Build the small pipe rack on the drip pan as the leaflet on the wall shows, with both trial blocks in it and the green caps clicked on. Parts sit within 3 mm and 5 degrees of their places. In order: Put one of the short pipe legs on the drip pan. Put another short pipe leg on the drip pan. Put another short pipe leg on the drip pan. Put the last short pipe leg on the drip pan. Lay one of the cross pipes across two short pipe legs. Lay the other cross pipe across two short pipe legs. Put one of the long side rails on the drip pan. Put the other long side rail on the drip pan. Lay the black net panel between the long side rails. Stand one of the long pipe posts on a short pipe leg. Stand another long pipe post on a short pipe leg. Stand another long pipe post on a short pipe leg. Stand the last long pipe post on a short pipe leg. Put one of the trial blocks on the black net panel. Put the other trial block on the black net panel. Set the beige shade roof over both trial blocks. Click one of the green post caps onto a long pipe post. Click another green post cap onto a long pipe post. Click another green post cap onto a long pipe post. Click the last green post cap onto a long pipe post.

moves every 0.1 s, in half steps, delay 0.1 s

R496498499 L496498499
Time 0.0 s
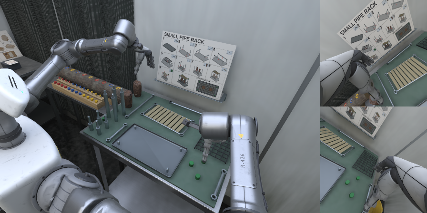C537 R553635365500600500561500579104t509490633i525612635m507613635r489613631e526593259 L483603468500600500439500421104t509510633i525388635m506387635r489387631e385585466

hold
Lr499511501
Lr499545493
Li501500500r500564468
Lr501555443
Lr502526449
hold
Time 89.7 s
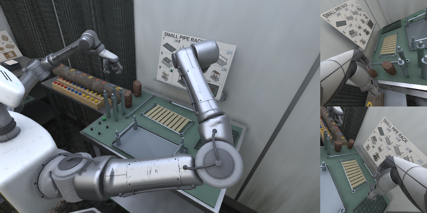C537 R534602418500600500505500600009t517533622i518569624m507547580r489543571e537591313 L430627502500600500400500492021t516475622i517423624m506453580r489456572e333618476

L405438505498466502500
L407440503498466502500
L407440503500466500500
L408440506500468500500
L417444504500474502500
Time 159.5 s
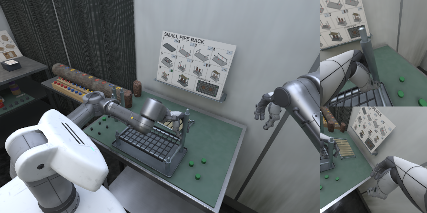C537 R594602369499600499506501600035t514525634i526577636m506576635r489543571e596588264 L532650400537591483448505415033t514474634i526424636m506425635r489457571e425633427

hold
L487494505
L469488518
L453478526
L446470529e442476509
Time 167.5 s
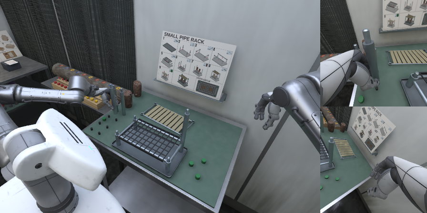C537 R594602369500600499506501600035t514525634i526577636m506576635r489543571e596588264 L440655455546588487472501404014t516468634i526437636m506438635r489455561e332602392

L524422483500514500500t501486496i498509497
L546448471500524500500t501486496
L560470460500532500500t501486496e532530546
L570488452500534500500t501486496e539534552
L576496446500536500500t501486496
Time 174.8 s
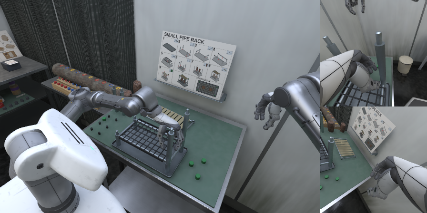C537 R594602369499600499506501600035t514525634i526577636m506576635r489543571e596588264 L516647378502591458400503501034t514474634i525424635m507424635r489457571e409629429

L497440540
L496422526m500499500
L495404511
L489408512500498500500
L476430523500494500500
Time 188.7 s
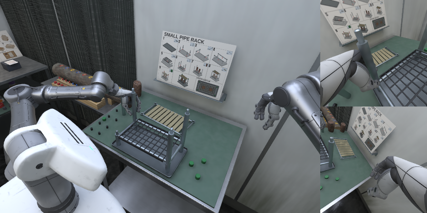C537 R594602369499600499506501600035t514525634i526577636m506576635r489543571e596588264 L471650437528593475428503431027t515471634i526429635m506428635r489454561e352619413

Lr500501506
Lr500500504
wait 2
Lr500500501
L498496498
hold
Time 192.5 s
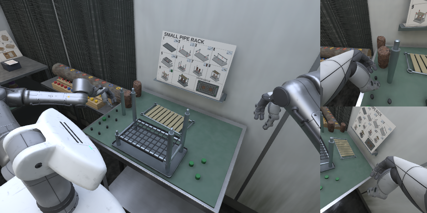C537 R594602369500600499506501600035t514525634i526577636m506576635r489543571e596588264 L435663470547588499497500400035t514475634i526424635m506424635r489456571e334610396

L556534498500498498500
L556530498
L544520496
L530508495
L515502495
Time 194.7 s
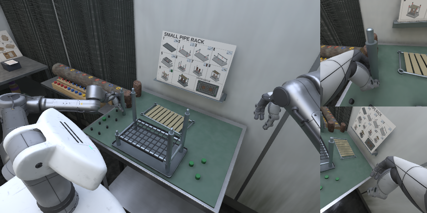C537 R594602369500600499506501600035t514525634i526577636m506576635r489543571e596588264 L449671470548588499498500400018t515470634i526437636m507435635r489456571e343626406

Lr500500497
Lt500492498i499504498m500504498r500500497
Lt501491497i499505498m500505498r500500497
Lt501491497r500500497
L498494498t500491498i499504499r500500497
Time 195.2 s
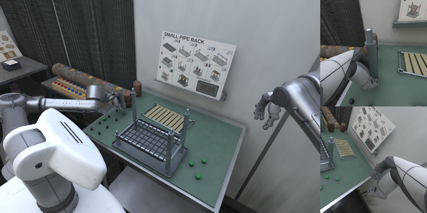C537 R594602369500600499506501600035t514525634i526577636m506576635r489543571e596588264 L449671470548588499498500400016t515468634i526437635m507436635r489456568e343626406

L498478498t500491498r500499497
L498458498t500491498r500499497
L501440496500502500500t500490498m499506498r500499497
L500432492500504500500t500490498
L500438484500512500500t500490498r500499498
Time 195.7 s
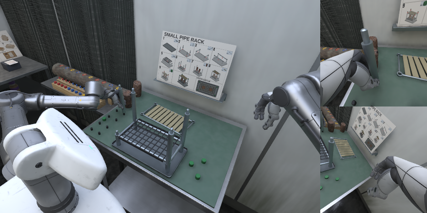C537 R594602369500600499506501600035t514525634i526577636m506576635r489543571e596588264 L449665469548588499498500400016t515468634i525437635m507436635r489455563e342622406

L499450475500520500500t500489497i499505498m500506497
L502458466500528500500t500487496i499506498m500507497r500498499
L502464457500534500500t500487496
L502464453500536500500t500487496
L504462454500538500500t500487496
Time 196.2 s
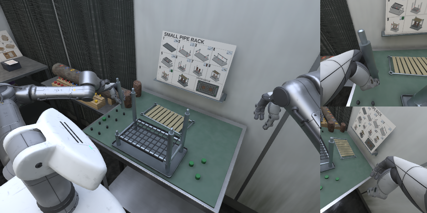C537 R594602369500600499506501600035t514525634i526577636m506576635r489543571e596588264 L449651462547588489477500403015t516468634i525437635m507437635r489453560e339611402

L504462454500538500500t500487496
L502462453500538500500t500487496
L503464451500538500500t500487496
L505464452498538500500t500487496
L504462454498538500500t500488496m500508496
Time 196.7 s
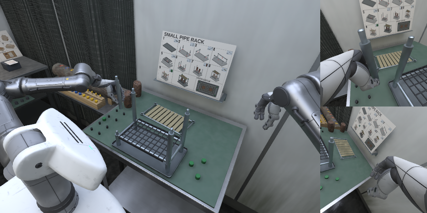C537 R594602369499600499506501600035t514525634i526577636m506576635r489543571e596588264 L450642449540588475445501416015t516467634i525437635m507436635r489453560e337604398

L504464454500538500500t500488496
L504464454500536500500t500488497e512496511
L505464452498538500500t500487497e513498513
L505464452498538502500t499487497m499507497
L505464452500538502500t499487497
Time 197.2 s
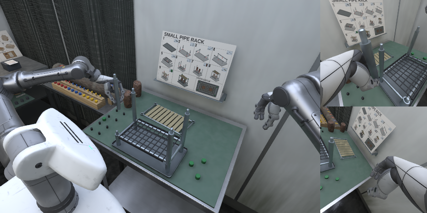C537 R594602369500600499506501600035t514525634i526577636m506576635r489543571e596588264 L451632436529588462420501440015t516468634i525437635m507437635r489453560e338601399

L505468452500538500500t499487497
L505474452498538500500t499487496i499505498
L505494452498538500500t499487496
L505518452500538500500t499487496
L507534452500536502500t499487497
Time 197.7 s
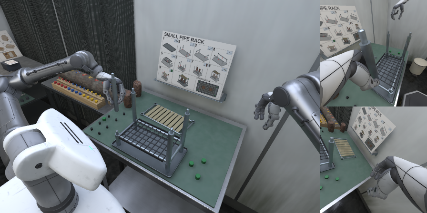C537 R594602369500600499506501600035t514525634i526577636m506576635r489543571e596588264 L452626423514588455404501471015t516468634i525437635m506437635r489453560e343604404

L505538452498534502500t499487497
L504540454498530500500t499487497
L504536458500522500500t499487496
L501526467500512500500t499487496
L499516477t499487496
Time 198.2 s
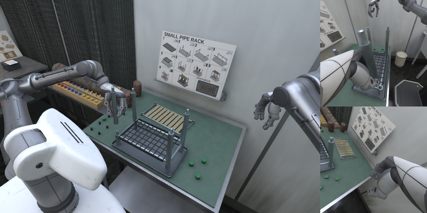C537 R594602369499600499506501600035t514525634i526577636m506576635r489543571e596588264 L453636411500588452400500499015t516468634i525437635m506437635r489453560e347611409

L499506487t498487496
L499500496t498487496
Lt498487496
Lt498487496
L500500498502500500500t498487496
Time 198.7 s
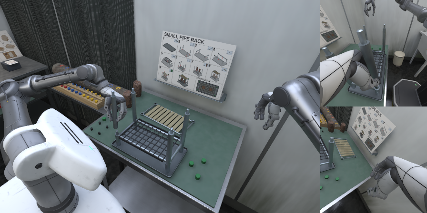C537 R594602369500600499506501600035t514525634i526577636m506576635r489543571e596588264 L453639408500588452400500501015t516468634i525437635m506437635r489453560e346611408

L499510494513500499500t498487497
L498522489519500496500t498487497
L498526491515500497500t498488496m500508496
L499524496t498487496i499504499
L500526500t498487496
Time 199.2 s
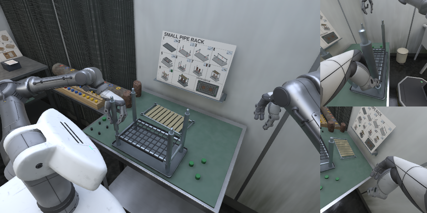C537 R594602369499600499506501600035t514525634i526577636m506576635r489543571e596588264 L453643407501592461400501501015t516468634i525437635m506437635r489453560e344611406

L500528500t497487497
L498524498t497487497
L497516497t497487496
L498508498t497487496
L498502498t497487496
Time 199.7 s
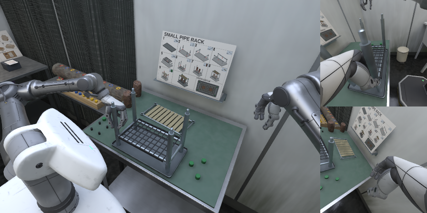C537 R594602369499600499506501600035t514525634i526577636m506576635r489543571e596588264 L453650408501592461400501502015t516468634i525437635m507437635r489453560e344613406

Lt497487496
Lt497487496
Lt497487497
Lt497488497
Lt497491498i500503499m500506498
Lt499497499i500501500m500502499
Lt500500499i500499500m500499500
Lt500501500
Li500499500m500499500
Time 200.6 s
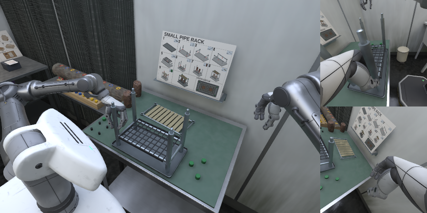C537 R594602369499600499506501600035t514525634i526577636m506576635r489543571e596588264 L453650408501592461400501501017t515469634i526436635m507436635r489453560e344613406

Lt500501500i500499500m500499500
Lt500503500i500497500m500497500
Lt499507500i500491500m500491500r500501503
Li500490500m500490500r500503506
Lt499503500r500503507
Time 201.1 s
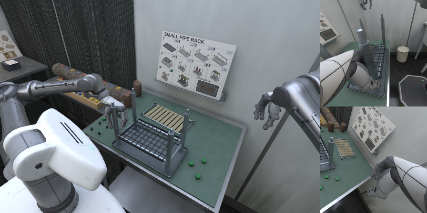C537 R594602369499600499506501600035t514525634i526577636m506576635r489543571e596588264 L453650408501592461400501501028t515474634i525430635m507430635r489454562e344613406

Lt500499500r500502507
Lr500501505
hold
Lr500500502
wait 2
L498496498
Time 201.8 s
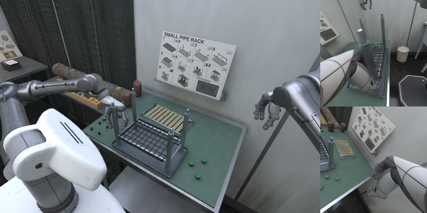C537 R594602369499600499506501600035t514525634i526577636m506576635r489543571e596588264 L453650408501592461400501501034t514474634i526425635m507424635r489457571e344613406

hold
L500496502
L499492520
L499484541e517504514
L501476551e521502517
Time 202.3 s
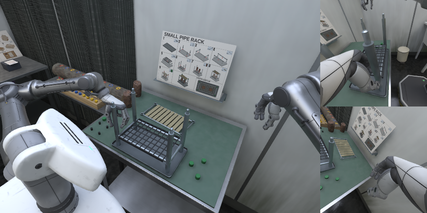C537 R594602369500600499506501600035t514525634i526577636m506576635r489543571e596588264 L453649411501592461400502501034t514474634i526425635m507424635r489457571e344613407

L500466553
L500450545
L499432531t500502500i500498500m500498500
L498412516t499505500i500494500m500494500
L499400506t499509500i500491500m500491500
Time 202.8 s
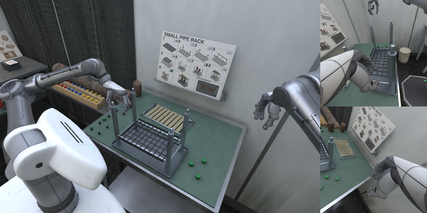C537 R594602369500600499506501600035t514525634i526577636m506576635r489543571e596588264 L454636423501592461400502501035t514475634i526424635m507423635r489457571e350612411

L493404511504502501500t498510500i500489500m500490500
L484422523504502501500t498511500i500489500m500489500
L476450544508504500500t498511500i500489500m500489500
L469480563510508500500t498510500i500491500m500491500
L466510576512510501500e520506513
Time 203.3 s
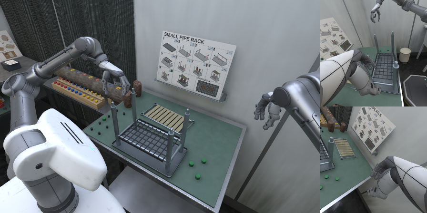C537 R594602369500600499506501600035t514525634i526577636m506576635r489543571e596588264 L450616431500594466400501504067t512490634i526407635m507407635r489457571e355607414

L468532587516510500500
L473544590518510500500
L481548590516510500500
L491548592516512500500
L499548594518512500500
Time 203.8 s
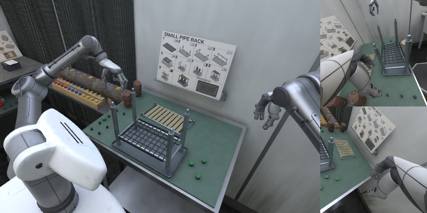C537 R594602369500600499506501600035t514525634i526577636m506576635r489543571e596588264 L443626455498598478401501514075t511495634i526404635m507404635r489457571e360611417

L510550592519510498500
L518550592519510498500
L527548590519510498500
L533546588519510498500e590506529
L536540578516508500500e591496523
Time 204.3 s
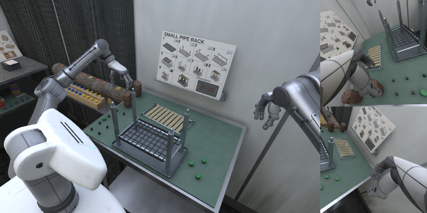C537 R594602369500600499506501600035t514525634i526577636m506576635r489543571e596588264 L448639482499600493403501524075t511495634i526404635m507404635r489457571e377617425

L532532565513506499500
L525522543
L515514524506500501500
L506506510
hold
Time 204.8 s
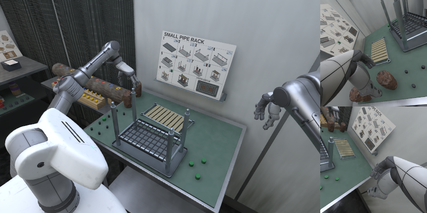C537 R594602369500600499506501600035t514525634i526577636m506576635r489543571e596588264 L454646495500600499404500527075t511495634i526404635m507404635r489457571e396616429

L498498498
hold
L499502496
L497518485
L493536476500500498500
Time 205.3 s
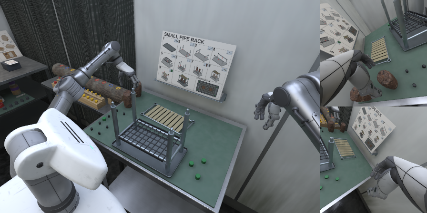C537 R594602369499600499506501600035t514525634i526577636m506576635r489543571e596588264 L455647495499600500404499527075t511495634i526404635m507404635r489457571e397616429

L492550480
L494554488
L497546495
L498532498
L499514496
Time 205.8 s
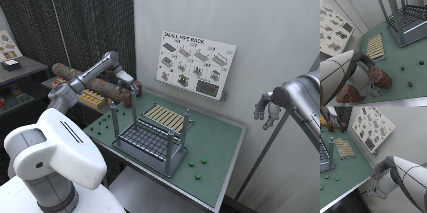C537 R594602369500600499506501600035t514525634i526577636m506576635r489543571e596588264 L454659492500600500404500527075t511495634i526404635m507404635r489457571e389625428

L499502496
hold
Li500502500m500502500
Lt501497500i500505500m500505500
hold
Lt501497500i500505500m500505500
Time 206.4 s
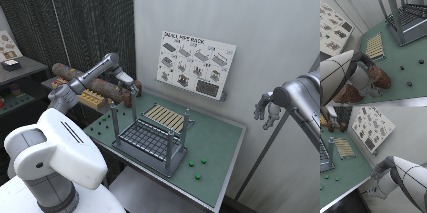C537 R594602369500600499506501600035t514525634i526577636m506576635r489543571e596588264 L454661492500600500404500527073t511495634i526405635m507406635r489457571e388626428

Lt501496500i500505500m500505500
Li500505500m500505500
Lt501496500i500505500m500505500
Lt501496500i500505500m500505500
Lt501496500i500505500m500505500
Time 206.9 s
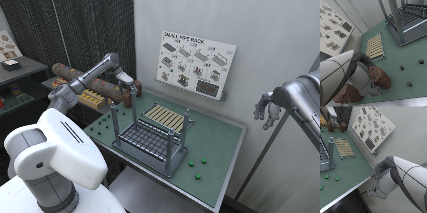C537 R594602369500600499506501600035t514525634i526577636m506576635r489543571e596588264 L454660492500600500404500527060t512490634i526413635m507413635r489457571e388626428

Lt501496500i500505500m500505500
Lt501496500i500500499m500505500
Li500501500m500501500
Lt500491499i500504499m500502499r500500498
Lt501486498i499507499m500505498r500500497
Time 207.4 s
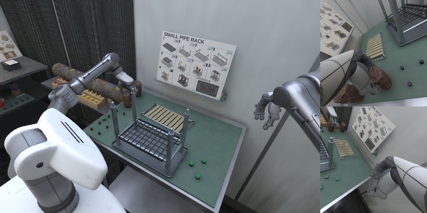C537 R594602369499600499506501600035t514525634i526577636m506576635r489543571e596588264 L454660492500600500404500527053t513486634i526416635m507418636r489457571e388626428

Lt501486498i499507499m500507498r500500497
Lt501485498i499509499m500508498r500500497
Lt501486498r500500497
Lt501486498r500500497
Lt501485498r500500497
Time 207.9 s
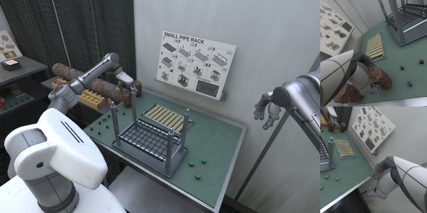C537 R594602369499600499506501600035t514525634i526577636m506576635r489543571e596588264 L454661492500600500404500527050t513485634i526418635m507418635r489456567e388626428

Lt501485498r500499497
Lt501485498r500499497
Lt501485498r500499497
Lt500485498r500499498
Lt500485498
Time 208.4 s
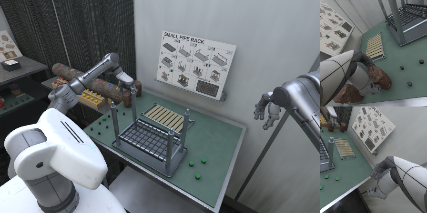C537 R594602369500600499506501600035t514525634i526577636m506576635r489543571e596588264 L454661492500600500404500527050t513485634i526418635m507419635r489455562e388626428

Lt500485498r500498499
L499498496t500485498
Lt500485498
L499486496t500485498
L498464498t500485498
L497450493t500485498
L492446482500502500500t500485498
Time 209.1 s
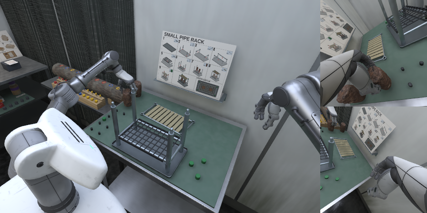C537 R594602369500600499506501600035t514525634i526577636m506576635r489543571e596588264 L453656492500600500404500527050t513485634i526418635m507419635r489453560e389625428

L482450461500504500500t500485498e463482492
L469456438500504500500t500485498
L461460417500506500500t500485498
L460458405500508500500t500485498
L468458398498508500500t500485498
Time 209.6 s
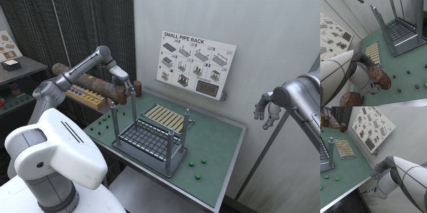C537 R594602369499600499506501600035t514525634i526577636m506576635r489543571e596588264 L447645477500600501405499531050t513485634i526418635m507419635r489453560e375621424

L477458396496508499500t500485498
L489456397498508500500t500485498e447476471
L499454397498510500500t500485498e460470477
L513452398496510499500t500485498
L525450399496510499500t500485498
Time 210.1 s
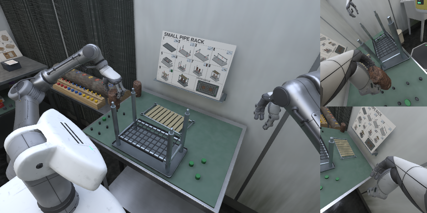C537 R594602369499600499506501600035t514525634i526577636m506576635r489543571e596588264 L443633450500600502408499539050t513485634i526418635m507419635r489453560e357615415

L538452404498510500500t500485498
L551454411498510500500t500485498
L562468418498508500500t500485498
L568492427498508500500t500485498
L575516433498508498500t500485498
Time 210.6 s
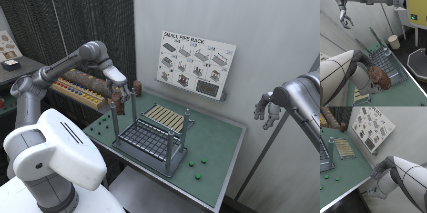C537 R594602369500600499506501600035t514525634i526577636m506576635r489543571e596588264 L456623426499600501411499546050t513485634i526418635m507419635r489453560e360610417

L581532441498508498500t500485498e563520531
L582536447498506498500t500485498e567522530
L578532454498504498500t500485498e566520525
L559524464t500485498e555518521
Re502500502 L535518479500502498500t500485498
